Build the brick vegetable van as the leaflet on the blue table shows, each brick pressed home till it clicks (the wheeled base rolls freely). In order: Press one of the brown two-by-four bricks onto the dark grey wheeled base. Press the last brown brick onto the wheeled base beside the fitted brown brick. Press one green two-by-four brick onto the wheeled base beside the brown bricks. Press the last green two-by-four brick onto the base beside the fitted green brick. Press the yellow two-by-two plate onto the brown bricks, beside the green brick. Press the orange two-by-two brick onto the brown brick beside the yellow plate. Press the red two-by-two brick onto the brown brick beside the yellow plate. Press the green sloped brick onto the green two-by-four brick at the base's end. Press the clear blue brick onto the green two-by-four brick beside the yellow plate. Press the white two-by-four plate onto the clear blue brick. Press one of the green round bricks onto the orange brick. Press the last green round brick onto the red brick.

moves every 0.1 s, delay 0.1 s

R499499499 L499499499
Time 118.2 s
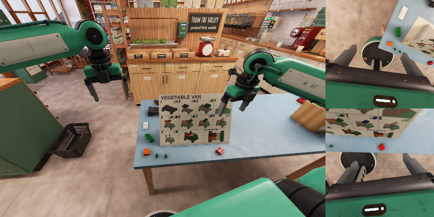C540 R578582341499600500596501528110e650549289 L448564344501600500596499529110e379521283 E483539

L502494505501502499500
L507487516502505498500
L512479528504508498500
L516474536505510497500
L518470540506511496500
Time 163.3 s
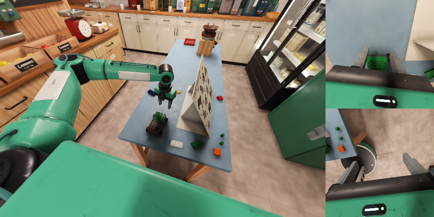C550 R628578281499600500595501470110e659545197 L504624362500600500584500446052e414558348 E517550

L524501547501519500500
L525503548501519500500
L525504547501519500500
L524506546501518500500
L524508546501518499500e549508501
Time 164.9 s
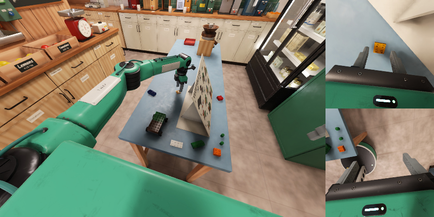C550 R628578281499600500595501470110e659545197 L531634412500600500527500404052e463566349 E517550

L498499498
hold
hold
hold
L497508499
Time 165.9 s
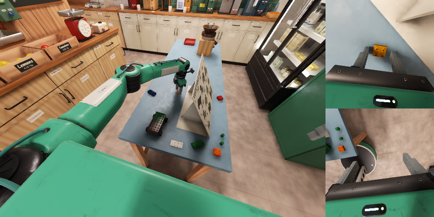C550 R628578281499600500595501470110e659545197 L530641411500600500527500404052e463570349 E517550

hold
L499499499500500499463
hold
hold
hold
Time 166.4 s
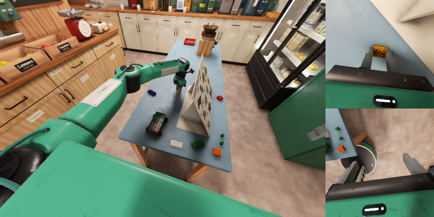C550 R628578281499600500595501470110e659545197 L530641412500600500527500404031e463570349 E517550

L499497499
L498487499
L497475496500501500500
L491470482500505500500e474482506
L484472465500509500500e455480507
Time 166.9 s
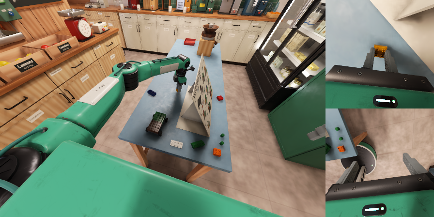C550 R628578281499600500595501470110e659545197 L529634410500600500526500403025e460567350 E517550

L477478455500510500500e448484505
L476485450500511500500e452489502
L476490448499511500500
L476492448499511500500
L476494448499511500500
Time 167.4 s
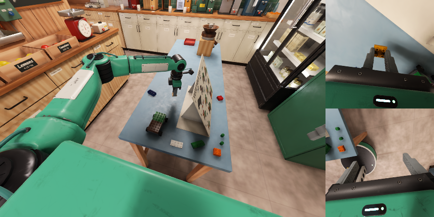C550 R628578281499600500595501470110e659545197 L519626388500600501509501400025e435559352 E517550

L476495448499511500500e467494495
L476496447499511500500
L476497447499511501500
L476499447499511501500
L476499448499511500500
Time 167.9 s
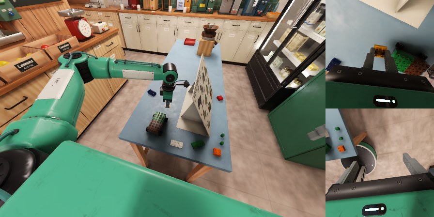C550 R628578281499600500595501470110e659545197 L506623358500600501486501401025e416557349 E517550

L476501447499511500500e478499493
L477502449499511500500
L481504458499510500500
L486507470499508500500
L492505484499505500500
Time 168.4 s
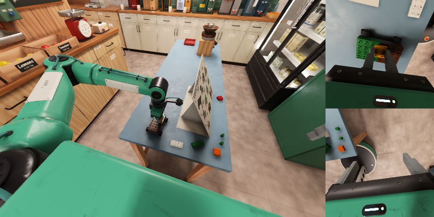C550 R628579281499600500595501470110e659545197 L495625333500600500468500405025e405558345 E517550

hold
hold
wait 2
L500501499
L500503499
L499505499
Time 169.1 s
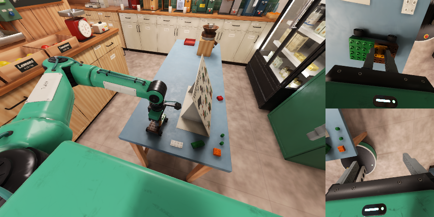C550 R628579281499600500595501470110e659545197 L494626330500600500465500406025e404559345 E517550

L499505499
L499507499
L499510499
L499509500
L499508500500500500500
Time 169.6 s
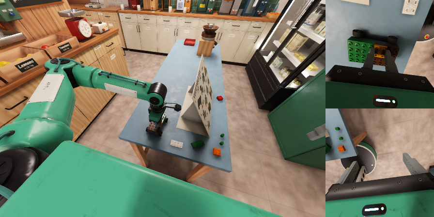C550 R628579281499600500595501470110e659545197 L494629331500600500465500406025e404560345 E517550

L499505499
L499502499
L499501499
hold
hold
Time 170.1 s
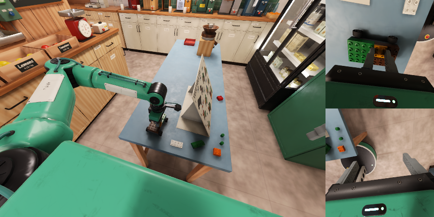C550 R628579281499600500595501470110e659545197 L494628331500600500465500406025e404560345 E517550

hold
hold
hold
hold
L499499499
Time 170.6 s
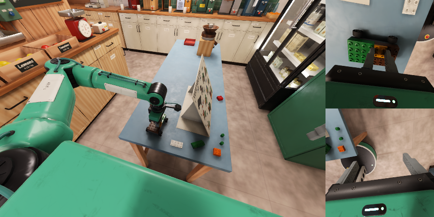C550 R628579281499600500595501470110e659545197 L494628330500600500465500406025e404560345 E517550

hold
hold
hold
R485498502500500500460 L499499500500500500520
R469498506500500500460 L499498500
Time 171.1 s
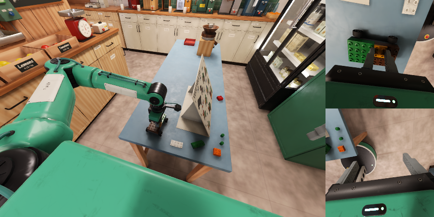C550 R627578281499600500595501470110e659545197 L494628330500600500465500406025e404560345 E517550

R456502509500500499460 L499491500
R449508511500500500466e497467532 L499482501500500500540
R447515511e495466536 L499470509500500500540
R449522510e493470541 L499462520500500500540
R452529510e492476545 L499462530500500500526
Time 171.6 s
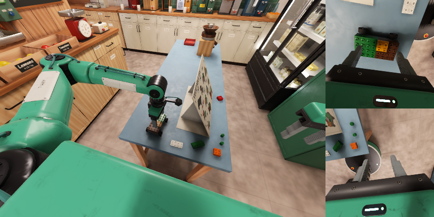C550 R603583287500600500595500470052e658531211 L494619333500600500465500406085e404556345 E517550

R455533509e490480548 L499467536
R459538508e489486549 L499474541
R463542507e487492552 L499478543
R466545507 L499483545
R469547506501499500500e488514554 L499487547
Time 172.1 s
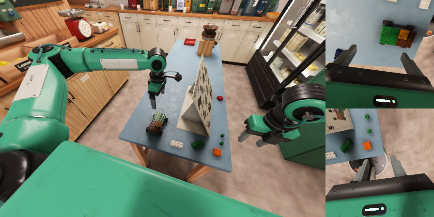C550 R581603292500600499595500470052e653521236 L494604354500600499465499406110e402549344 E517550

R473549505e490527551 L500492548
R477549505e490529546 L500496546
R483542504e490523536 L500501537
R490531501e493517523 L499505525
R495516500 L499504512
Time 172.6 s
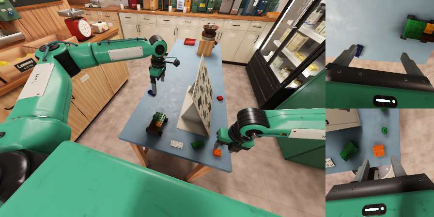C550 R569627295501600500596499470052e646531262 L494602377500600499465499406110e407548345 E517550

L500501503
R500500499500500501500
hold
hold
hold
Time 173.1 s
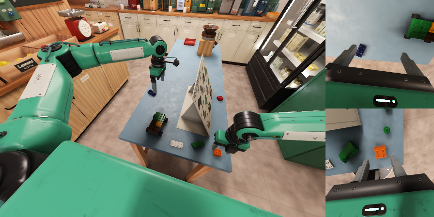C550 R569630295500600500596500470052e645534264 L494603380500600500465500406110e408549346 E517550

hold
hold
L500499499
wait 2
R501508499 L500499499
R501517500e502518504
R501521501e504527503
R502520501e502523503
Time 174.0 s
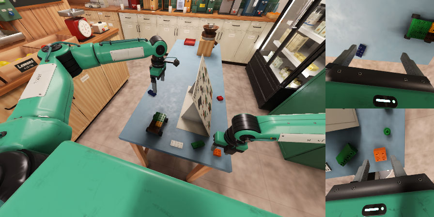C550 R569635295500600500596500470052e646537265 L494603380500600500465500406110e408549346 E517550

R502516500e500515503
R500510499
R499505498
hold
hold
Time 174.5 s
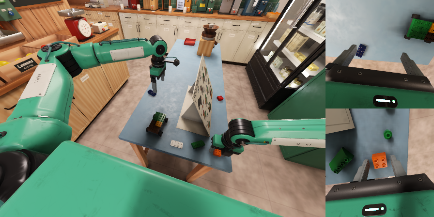C550 R570641295500600500595500470052e647544266 L494603380500600500465500406110e408548346 E517550

R500499499500500500467
hold
hold
hold
R500497500
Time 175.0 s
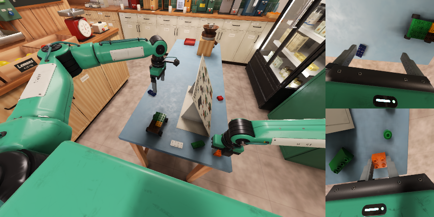C550 R570641295500600500595500470030e647544266 L494603380500600500465500406110e408549346 E517550

R500487500
R496476500
R481473504
R464477509500501499500e474485535
R454483512e465488545
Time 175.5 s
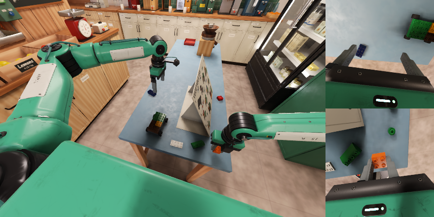C550 R564632297500600500595500470030e645540267 L494602380500600500465500406110e408549346 E517550

R450488514500501500500e461493545
R449491513e459497542
R450492513501501501500e458498538
R450494513e457500535
R450495514500501501500e456502532
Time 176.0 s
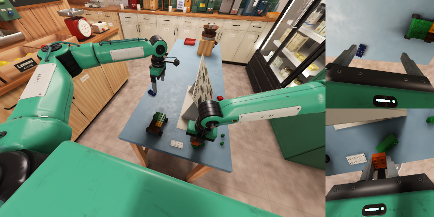C550 R538626305501600500595499468030e624535290 L494603380500600500465500406110e408549346 E517550

R450495515
R450496515500501500500
R451497514
R451497515501501501500
R451496517501501501500e455504516
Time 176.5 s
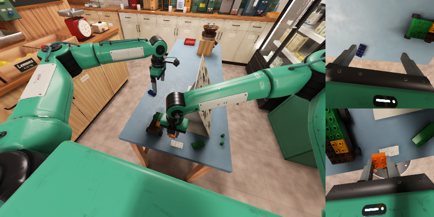C550 R511625313501600499594499467030e599537305 L494603380500600500465500406110e409549345 E517550

R453496517e456503513
R463497515
R475499511501501501500
R488500506
hold
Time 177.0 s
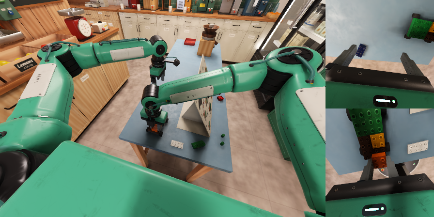C550 R492624322500600500594500465030e579539312 L494603379500600500465500406110e409548345 E517550

R500499499500500500500
hold
R501499499
R505500501
R509500502500501500500
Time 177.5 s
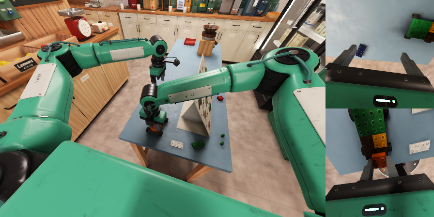C550 R492624322500600500594500465030e578539312 L494603379500600500465500406110e409548345 E517550

R507500501
hold
R501499499
hold
hold
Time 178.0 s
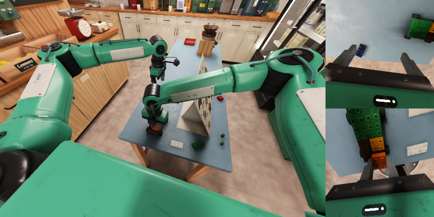C550 R494624323500600500593500464030e580539312 L494603379500600500465500406110e409548345 E517550

hold
hold
R501499499
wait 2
R501505498
R501509499
R501507500
R501502500
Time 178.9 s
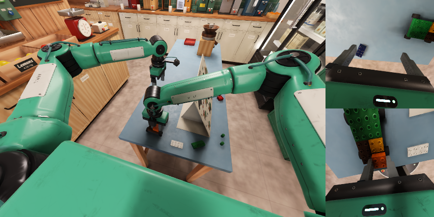C550 R494626323500600500593499464030e580541312 L494603379500600500465500406110e409548345 E517550

R500502499
R500503499
R500506499
R501509499
R501508499
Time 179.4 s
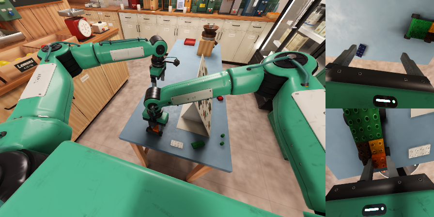C550 R494628323500600500593500464030e579542312 L494603380500600500465500406110e409549346 E517550

hold
R501503498
R501501498
R501500499
hold
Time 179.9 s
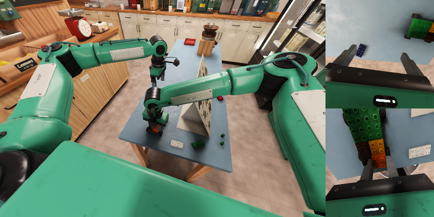C550 R494628323500600500593500464030e580542312 L494603380500600500465500406110e409549346 E517550

hold
hold
hold
hold
R501500498500500500514
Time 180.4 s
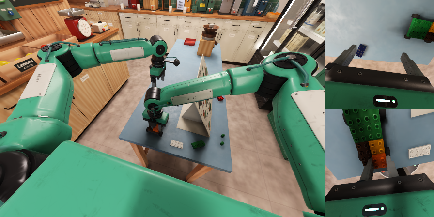C550 R494628323500600500593500464030e580542312 L494603380500600500465500406110e409548345 E517550

hold
hold
hold
hold
hold
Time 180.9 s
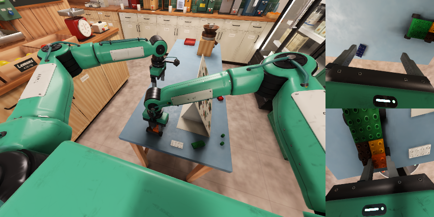C550 R494628323500600500593500464034e580542312 L494603380500600500465500406110e409548345 E517550

hold
hold
R500493499
R500481499
R511475493500502500508
R529476482501506500500
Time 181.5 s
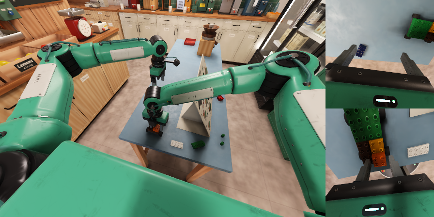C550 R494625323500600500593500464044e580540312 L494603379500600500465500406110e409548345 E517550

R543481474500508500500e541481485
R549486472500509500500e546483481
R550491473500509500500e548488478
R551492474500509500500e548492475
R552492477499509499500e551492471
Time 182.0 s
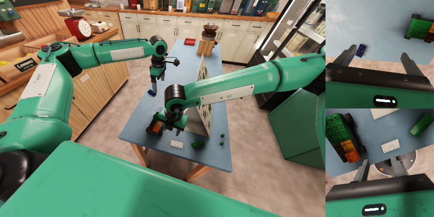C550 R515616311500600501588501452052e601531303 L494603380500600500465500406110e408548346 E517550

R554493479499509499500e552493466
R555493484500509500500
R556493490500509500500
R557494498499509499500
R555495508499509499500e540503456
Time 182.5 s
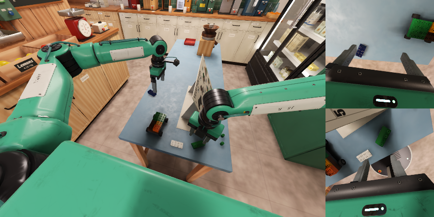C550 R543612302499600501578501438052e629528284 L494603380500600500465500406110e408548346 E517550

R551496520500509499500e532504462
R545498531500509499500e521505474
R539500539500509499500e511507487
R533502546500509500500e503506498
R528503549500509500500
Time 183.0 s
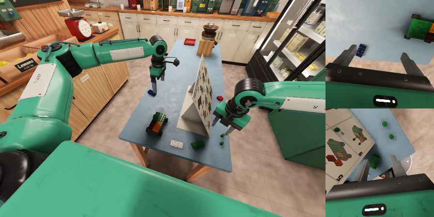C550 R569611314500600500567500426052e643531266 L494603380500600500465500406110e408549346 E517550

R524504551501509499500
R521506551501509499500
R519507552501509499500
R518509553501508500500e483509526
R518510553501508500500
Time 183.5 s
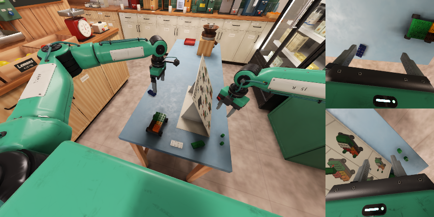C550 R583614341500600499554499416052e640535273 L494603380500600500465500406110e408548346 E517550

R518510552501509500500
R518512551501509499500
R519513551501509499500
R520515551501509500500
R521518549501509500500
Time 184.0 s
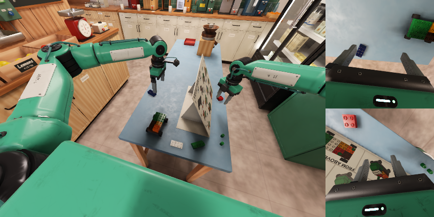C550 R594621369500600499539499408052e629543287 L494603379500600500465500406110e408549345 E517550

R522521547501509499500
R519522539501508499500
R514521527502507500500
R509515515502505500500
R504507505
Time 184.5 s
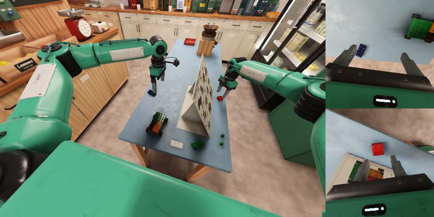C550 R605631390499600499525499403052e613556300 L494603379500600500465500406110e408548345 E517550

hold
hold
hold
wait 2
R499499499
hold
